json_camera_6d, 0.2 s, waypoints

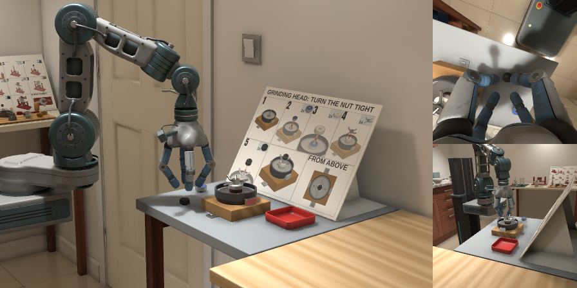R -74 95 1644, 1 98 22, -18 -22 96, 38, tips 0 -28 157, 28 0 157, 0 29 157, -29 0 157. Base. Camera 523, 0 -97 -22
{"arm": {"position": [-0.074, 0.095, 1.644], "rotation": [-0.984, 0.044, -0.170, -0.176, -0.216, 0.960], "gripper": 0.038, "thumb": [0.000, -0.028, 0.157], "index": [0.028, 0.000, 0.157], "middle": [0.000, 0.029, 0.157], "ring": [-0.029, 0.000, 0.157]}, "base": [0.000, 0.000, 0.000]}

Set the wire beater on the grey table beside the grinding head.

{"arm": {"position": [-0.043, 0.064, 1.623], "rotation": [-0.997, 0.023, -0.076, -0.079, -0.219, 0.973], "gripper": 0.039, "thumb": [0.000, -0.028, 0.157], "index": [0.029, 0.000, 0.157], "middle": [0.000, 0.029, 0.157], "ring": [-0.029, 0.000, 0.157]}, "base": [0.000, 0.000, 0.000]}
